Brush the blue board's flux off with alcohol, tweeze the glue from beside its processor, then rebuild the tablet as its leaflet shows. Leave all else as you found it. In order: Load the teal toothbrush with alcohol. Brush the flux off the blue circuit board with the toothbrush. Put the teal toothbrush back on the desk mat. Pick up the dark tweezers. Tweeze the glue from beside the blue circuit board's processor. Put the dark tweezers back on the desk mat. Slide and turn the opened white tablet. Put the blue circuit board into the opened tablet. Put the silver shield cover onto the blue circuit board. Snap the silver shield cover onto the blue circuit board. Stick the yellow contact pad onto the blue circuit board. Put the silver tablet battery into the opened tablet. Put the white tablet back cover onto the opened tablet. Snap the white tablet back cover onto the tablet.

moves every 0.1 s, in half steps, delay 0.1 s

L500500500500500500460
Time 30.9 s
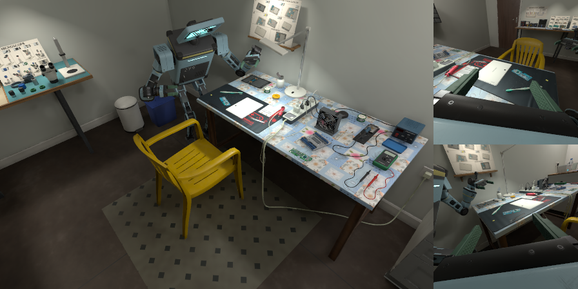C542 R414727652599506514515493401110e334762706 L549713706461521410412521543110e543761795

R504498499492500500500 L496502499498504491460
R511494497477500500500 L490506497498510479460
R523488494459498498500 L485512494496516463500
R530484490444498498500 L482518491494522448460
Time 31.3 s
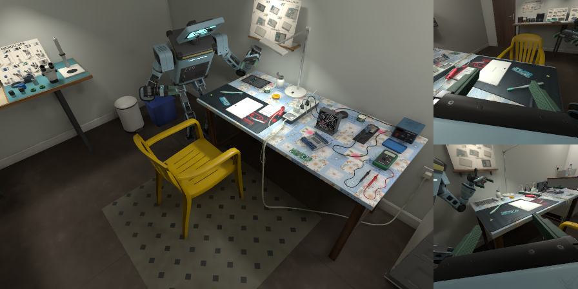C542 R415726652599508513515481403110e335763705 L548713706459525412417531547100e544760795

R534482489436498498500 L478520491493526440460
R534480489432498499500e531508465 L476520491493526438460
R534480489432498499500 L478520491493526438466
R536480490434498497500 L478520491493528438500e521482492
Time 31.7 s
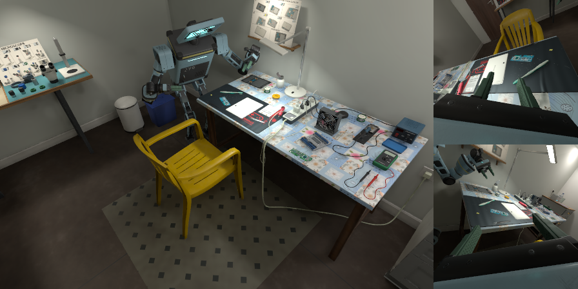C542 R423722649599513510516438423110e341764697 L543718704458539418449565557042e548757794

R537480488434498497500 L478520489493528440500
R535480487434498499500 L480520490493528440500
R534480489432498499500 L480520490493532440500
R534480489432498499500 L478518491495534440500
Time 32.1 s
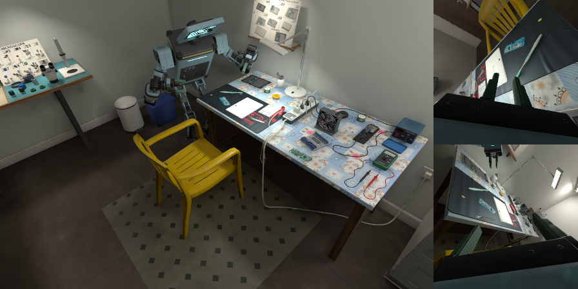C542 R431718647599516505516408464110e346764690 L539722701463554424497581559030e553752793

R535480487433496501500e528496469 L480518490494536442500
R534480489434496504500e527494464 L480520490495538444500
R534480489434496504500e522492467 L479520492497540447500
R534480489432496503500 L478518491498544449500
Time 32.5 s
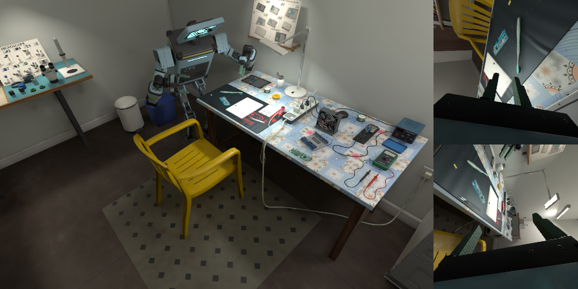C542 R439713644598518499518403514110e352763683 L534727699470566431547573550030e559746791

R534478489434494504500 L478516491500546450500
R535480487434494506500 L479518492502548451500e519476464
R535480487433494508500 L479518492501548452500e514480458
R534480489433494508500 L479518492503548453500
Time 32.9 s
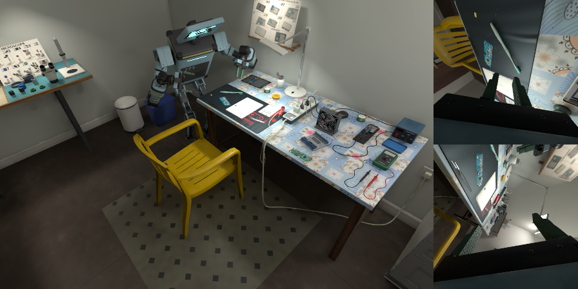C542 R447709642598520494520423560110e356760676 L529730697475577441584548526030e564740785

R534480489433494508500 L481518492505550454500
R535480487435494508500 L479516492505552456500
R535480487435494508500 L479518492506552458500e514466458
R534480489435494510500 L479518492507554460500e516460461
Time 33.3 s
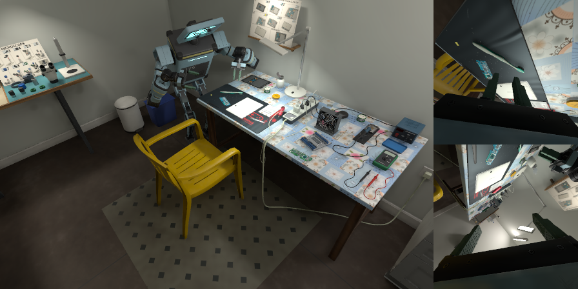C542 R455704639597522488520463591110e359755668 L524734695483586452599515491030e566735774

R534478489435494510500 L482516491507556462500e513458462
R534478489435494510500 L479516492508556465500e512456460
R534480489434492512500 L481516492511558468500e507460456
R532480489435492514500 L481516492513558470500e501464452
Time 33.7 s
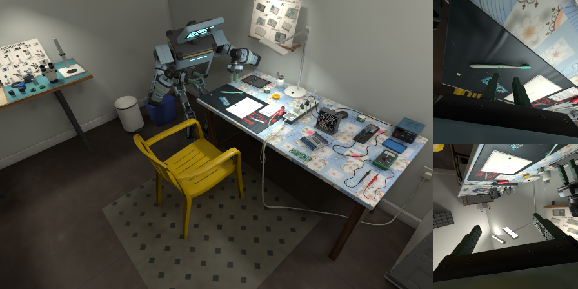C542 R463700637596522482516513598110e363749661 L520738693491593463587489452030e569726765

R533480487435494516500 L479516492515560471500e500462450
R534480489437494517500 L479516494516560473500e499454452
R534478489437492517500 L479514492517560476500e498446451
R534478489437492517500 L481514492517560476500e494446450
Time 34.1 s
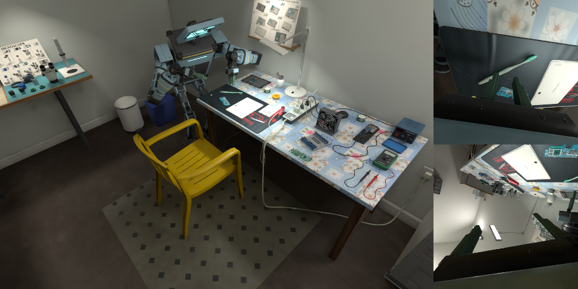C542 R470695634594524476505559581110e367741654 L516742691498597477553481417030e569717755

R535480487437492517500 L481514492519560476500e490450449
R534480489437492517500 L481514492519560476500e481452444
R534480489436492519500 L482516491519560476500e478450446
R534478489436492519500 L484518491519560476500e476452447
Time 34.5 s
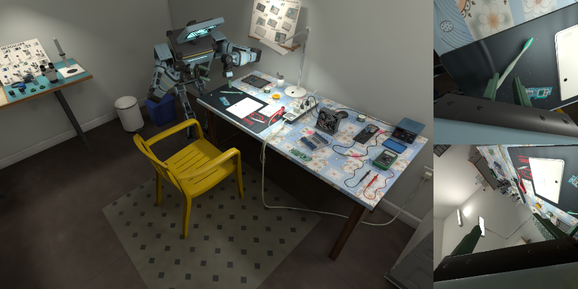C542 R478691632593524471491589544110e371733649 L511745690509599490508489401030e567706743

R535478487436492521500 L488522492514548481500e477458458
R534480489438492521500 L491528495510532488500e486478475
R536478490438494521500 L496520499504516493500
R536480490439494524500 L498510499
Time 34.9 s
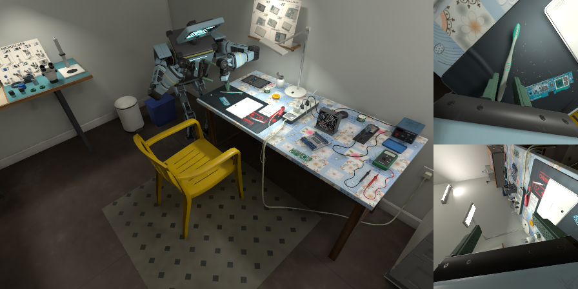C542 R486686629591523465474597496110e375723644 L509750688520598495476500403030e562698735

R534480489438492526500
R532480489438492526500 L500500500
R534478489440494526500
R534478489440494526500
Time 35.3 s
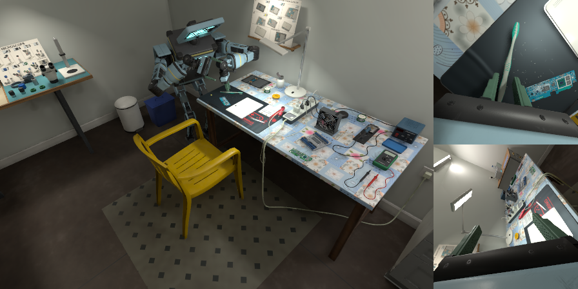C542 R494682627589523460458577452110e380713641 L509751688521598495475500403030e562698734

R534480489438494526500
R535480487438494526500
R535478487440494526500
R534478489442494527500
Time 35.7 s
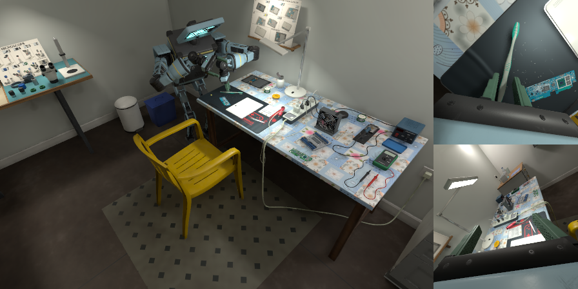C542 R501677624586521454449538423110e385703640 L509751688520598495475500403030e562698734

R529482492450494523500
R523486494462496516500
R512492495476498510500
R504496499
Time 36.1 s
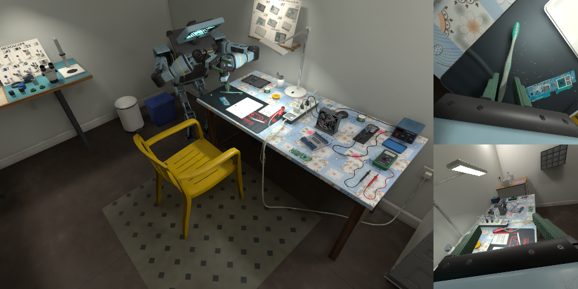C542 R507674622585518450449502414110e389694640 L509751688520598495475500403030e562698734

hold
hold
L502512499
L504524499
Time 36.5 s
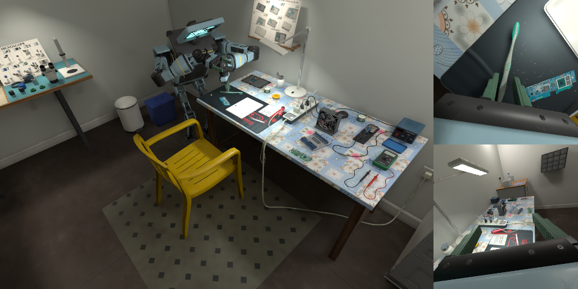C542 R507673622585517450449500414110e390694640 L509751688520598495475500403030e562698734

L504530499
L504526499499500502500
L502514501
hold
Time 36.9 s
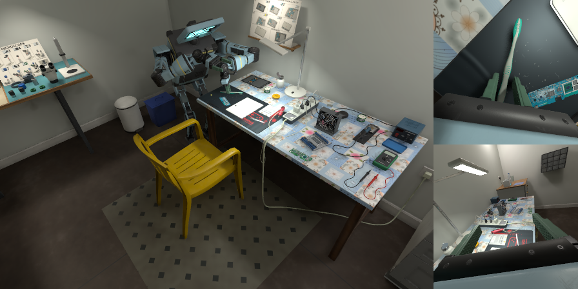C542 R507673622585517450449500414110e390694640 L510757688520598495475500403030e562701735

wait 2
L501502498
L501506498501500498500
L501510498
L500510500
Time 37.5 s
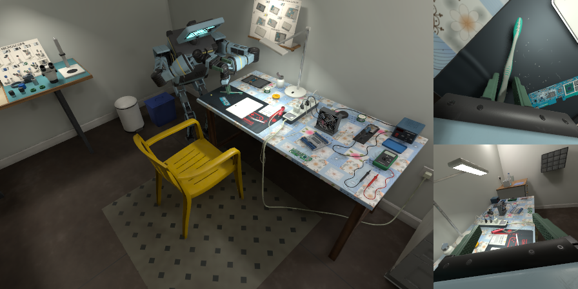C542 R507673622585517450449500414110e390694640 L510757688520598495475500403030e562702735

L500500500
hold
hold
hold
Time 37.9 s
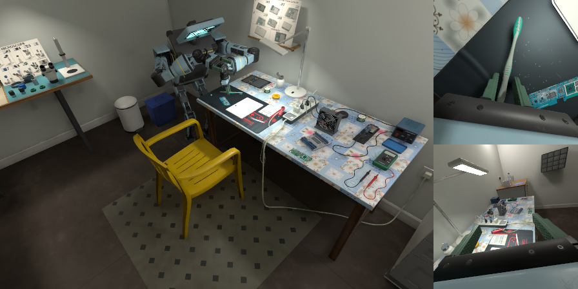C542 R507673622585517450449500414110e390694640 L510758688520598495475500403030e562702734

hold
hold
hold
L500502500500500500470
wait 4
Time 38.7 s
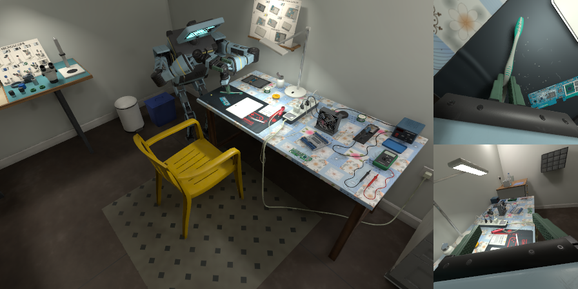C542 R507673622585517450449500414110e390694640 L510758687520598495475500403012e562702734

hold
R497518503503498505460 L500490500
R493538508505496510460 L500478500
R490562514508494517460 L500466500
R486584519510492524460 L500460500
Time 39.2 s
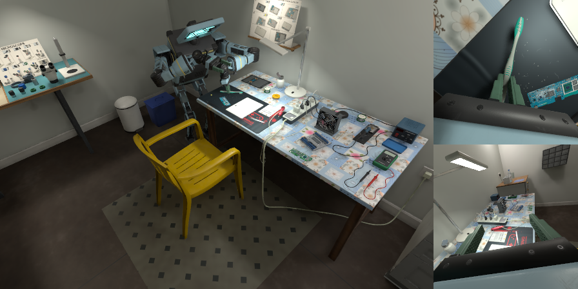C542 R507677623585521452451500413090e388694639 L510755687520598495475500403012e562701734

R483604522512490529460 L501464498
R480616525513490533460 L500476500
R478620525513490533463 L500488500
R478620527513488533500
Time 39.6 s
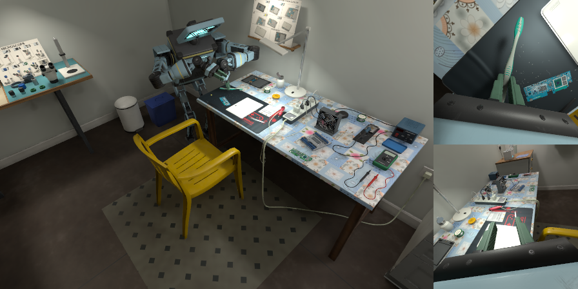C542 R503699628581542460457498410032e384697639 L510748688520598495475500403012e562697734

R478620527515488534500
R478616527515490534500
R478604525512490531500
R481590522511492526500
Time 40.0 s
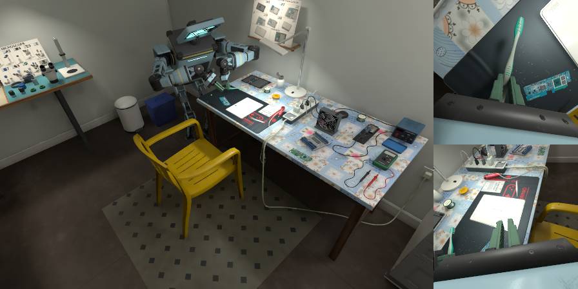C542 R498725634571565472465498406009e383702639 L510748688520598495475500403012e562697734

R485566514509494519500
R491542510505496512500
R496520505503498505500
hold
